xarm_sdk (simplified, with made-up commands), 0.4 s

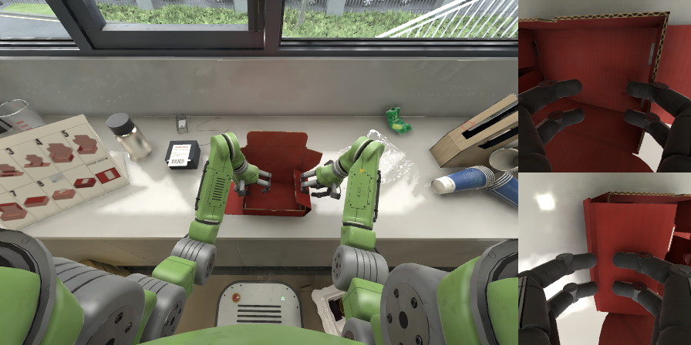R 469 -174 82, 1 47 -88, 2 88 47, 15, tips 18 -15 130, 18 16 130, -18 16 131, -18 -16 131. L 474 16 73, 0 -35 -94, 4 94 -35, 44, tips 18 29 130, 18 -31 130, -18 -31 130, -18 30 131. Base. Head 1 56. Camera 102 0 742, 56 1 -83, 2 -100 0
right.set_servo_cartesian([468.5, -173.9, 81.8, 151.9, 0.0, 179.0])
right.set_gripper_position(103)
right.move_thumb(18.5, -15.3, 130.2)
right.move_index(18.4, 16.0, 130.4)
right.move_middle(-18.4, 15.9, 130.7)
right.move_ring(-18.4, -16.0, 130.8)
left.set_servo_cartesian([474.2, 15.8, 72.5, -159.6, 0.7, 177.6])
left.set_gripper_position(297)
left.move_thumb(18.0, 29.1, 130.3)
left.move_index(18.4, -30.9, 130.3)
left.move_middle(-18.4, -30.5, 130.3)
left.move_ring(-18.4, 30.5, 130.9)
base.move(0.0, 0.0, 0.0)
head.move(1.0, 56.1)

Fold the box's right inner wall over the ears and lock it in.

right.set_servo_cartesian([469.1, -163.2, 74.2, 152.0, -0.1, 179.0])
right.set_gripper_position(105)
right.move_thumb(18.5, -15.4, 130.2)
right.move_index(18.4, 15.8, 130.3)
right.move_middle(-18.4, 15.8, 130.5)
right.move_ring(-18.4, -15.7, 130.7)
left.set_servo_cartesian([468.6, 15.6, 60.6, -158.1, -0.2, 177.6])
left.set_gripper_position(318)
left.move_thumb(18.5, 32.1, 132.0)
left.move_index(18.4, -30.9, 130.1)
left.move_middle(-18.4, -30.9, 130.2)
left.move_ring(-18.4, 32.9, 131.4)
base.move(-0.1, 0.0, 0.0)
